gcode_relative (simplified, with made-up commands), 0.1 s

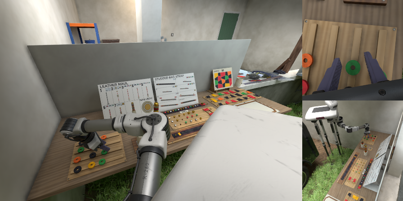R 703 -254 845, -9 -46 -88, -98 19 0, 44. Base. Head -51 30. Camera 228 -70 1391, 55 -67 -50, -77 -63 0

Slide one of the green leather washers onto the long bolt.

G91 G1 X1.2 Y1.7 Z-1.9
